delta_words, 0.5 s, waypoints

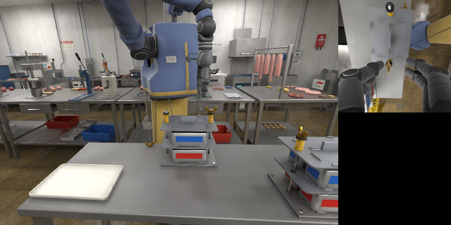R 154 153 777, -1 100 1, 10 -1 100, 55, tips 0 -39 176, 15 39 178, -15 38 178. Base. Camera 485, -1 31 95, 100 2 0

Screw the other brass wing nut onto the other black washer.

R left 3 up 3 away 5 tipaway 0 open 1t500500500i500500500m500501500 B455516392
